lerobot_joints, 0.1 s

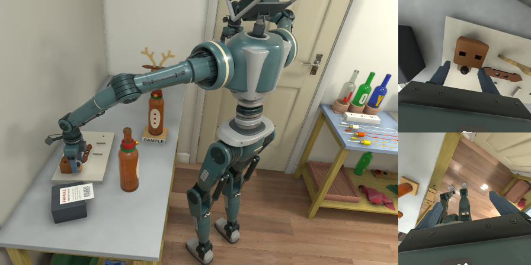R joints 111 57 -89 129 -69 97 -107, 326 -200 408, 0 0 -100, 0 -100 0, 110. L joints 61 79 -109 56 -63 49 21, 295 671 61, -1 0 -100, 81 -59 -1, 65. Torso joints 489. Base. Camera -658 946 926, 57 -58 -58, -65 -75 11
{"right_j1.pos": 111.3, "right_j2.pos": 57.2, "right_j3.pos": -89.2, "right_j4.pos": 129.0, "right_j5.pos": -69.2, "right_j6.pos": 97.1, "right_j7.pos": -106.8, "right_grip.pos": 100, "left_j1.pos": 60.8, "left_j2.pos": 79.3, "left_j3.pos": -109.3, "left_j4.pos": 55.7, "left_j5.pos": -63.2, "left_j6.pos": 48.8, "left_j7.pos": 21.1, "left_grip.pos": 59, "t1.pos": 489.3, "forward.pos": 0.0, "left.pos": 0.0, "turn_left.pos": 0.0}

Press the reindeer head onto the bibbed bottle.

{"right_j1.pos": 111.3, "right_j2.pos": 57.2, "right_j3.pos": -89.3, "right_j4.pos": 129.0, "right_j5.pos": -69.2, "right_j6.pos": 97.0, "right_j7.pos": -106.8, "right_grip.pos": 100, "left_j1.pos": 60.2, "left_j2.pos": 77.6, "left_j3.pos": -108.7, "left_j4.pos": 51.9, "left_j5.pos": -61.3, "left_j6.pos": 50.0, "left_j7.pos": 18.7, "left_grip.pos": 59, "t1.pos": 489.3, "forward.pos": -0.2, "left.pos": 0.0, "turn_left.pos": 0.0}
